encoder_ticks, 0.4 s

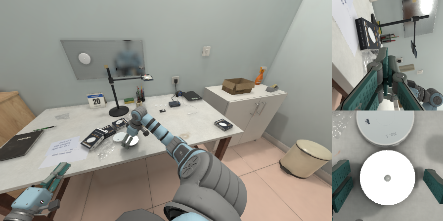R joints 31 39 92 43 -100 -6, 483 -397 20, 39 6 -92, 15 -99 0, 104. L joints 40 -14 49 82 -55 -12, 583 -104 78, 45 -89 3, -17 -6 98, 0. Torso joints 192. Camera 63 -79 535, 41 -74 -53, -88 -48 0
2405,2495,3094,2535,910,1979,104,2502,1894,2608,2977,1427,1915,0,192

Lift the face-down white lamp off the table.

2469,2490,3070,2542,862,1939,104,2502,1894,2607,2978,1428,1914,0,192
